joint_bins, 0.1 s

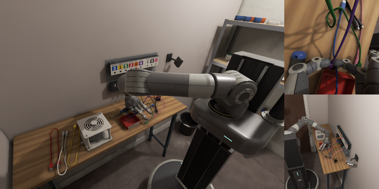R joints 30 87 -59 89 -100 -69 -15, 168 -506 845, -34 12 -93, -30 93 23, 6, tips 0 -16 156, 30 114 166, 0 14 159, -30 114 166. Torso joints 919. Base. Camera 658 162 1562, -52 -66 -55, -81 58 7

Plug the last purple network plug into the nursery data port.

128 128 128 128 128 128 128 0 128 128 128 128 126 129 128 128 128 128 126 130 128 128 128 128
